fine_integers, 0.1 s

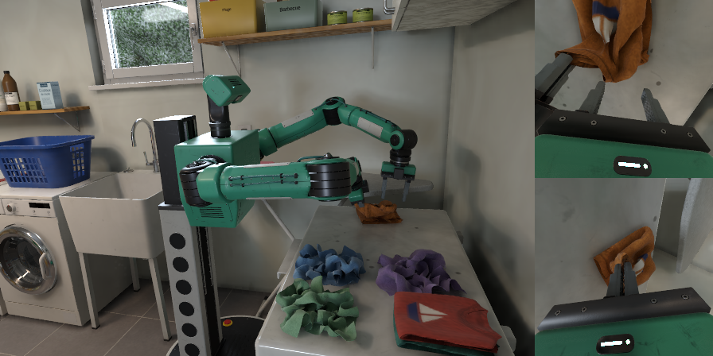R 538 132 78, 21 58 -79, -10 81 57, 3. L 652 114 113, -12 0 -99, 99 -3 -12, 61. Base. Camera 531 -1210 551, -24 93 -26, 97 24 -6
53777,13226,7827,-485,27647,8953,332,65159,11373,11289,-21868,-21271,1344,6129,0,0,0

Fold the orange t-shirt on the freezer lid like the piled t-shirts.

53756,13225,7811,-500,27644,8950,0,65392,9896,9642,-22000,-21406,1027,5158,-12,10,-1
